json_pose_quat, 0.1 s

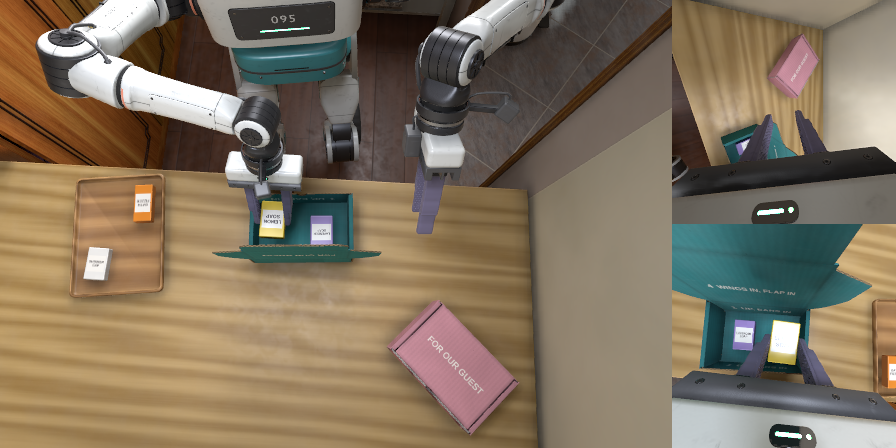R 515 -58 111, 35 -6 -93, -15 -99 0, 50. L 580 204 288, 57 -5 -82, 82 -7 57, 42. Base. Camera 736 45 983, -22 3 -98, 9 100 1
{"right": {"position": [0.515, -0.058, 0.111], "rotation": [0.015, 0.981, -0.074, 0.180], "gripper": 0.050}, "left": {"position": [0.580, 0.204, 0.288], "rotation": [0.221, 0.704, 0.643, 0.203], "gripper": 0.042}, "base": [0.000, 0.000, 0.000]}

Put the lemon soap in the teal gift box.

{"right": {"position": [0.520, -0.044, 0.082], "rotation": [0.010, 0.983, -0.044, 0.180], "gripper": 0.046}, "left": {"position": [0.580, 0.204, 0.289]}}
